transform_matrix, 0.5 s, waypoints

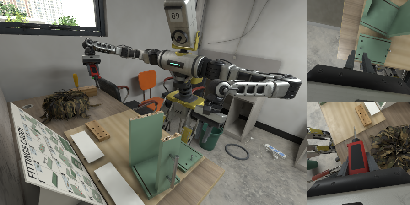R 402 -445 243, 15 53 -84, 96 -29 -1, 42. L 364 344 152, 25 -2 -97, -8 -100 0, 22. Base. Camera 869 530 533, -67 -60 -43, -69 72 6
right matrix: 0.248 0.957 0.150 0.402 0.798 -0.290 0.529 -0.445 0.549 -0.011 -0.835 0.243; gripper: 0.042
left matrix: 0.965 -0.078 0.251 0.364 -0.077 -0.997 -0.016 0.344 0.251 -0.004 -0.968 0.152; gripper: 0.022
base: 0.000 0.000 0.000

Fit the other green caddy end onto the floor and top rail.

right matrix: 0.248 0.957 0.151 0.402 0.797 -0.290 0.530 -0.445 0.551 -0.011 -0.835 0.243; gripper: 0.032
left matrix: 0.964 -0.063 0.259 0.370 -0.060 -0.998 -0.020 0.330 0.260 0.003 -0.966 0.074
